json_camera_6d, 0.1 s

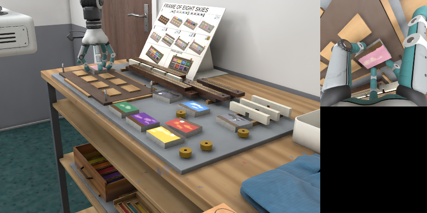R -250 -161 1344, 3 95 31, 84 -19 51, 69, tips 0 -43 147, 110 -35 132, 25 34 147, -25 34 147, -111 -36 131. Base. Camera 369, 0 -93 -36
{"arm": {"position": [-0.250, -0.161, 1.344], "rotation": [-0.546, -0.239, 0.803, 0.837, -0.193, 0.512], "gripper": 0.069, "thumb": [0.000, -0.043, 0.147], "index": [0.110, -0.035, 0.132], "middle": [0.025, 0.034, 0.147], "ring": [-0.025, 0.034, 0.147], "little": [-0.111, -0.036, 0.131]}, "base": [0.000, 0.000, 0.000]}

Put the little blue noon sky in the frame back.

{"arm": {"position": [-0.250, -0.167, 1.342], "rotation": [-0.546, -0.239, 0.803, 0.837, -0.193, 0.512], "gripper": 0.069, "thumb": [0.000, -0.043, 0.147], "index": [0.112, -0.036, 0.129], "middle": [0.025, 0.034, 0.147], "ring": [-0.025, 0.035, 0.147], "little": [-0.113, -0.037, 0.129]}, "base": [0.000, 0.000, 0.000]}
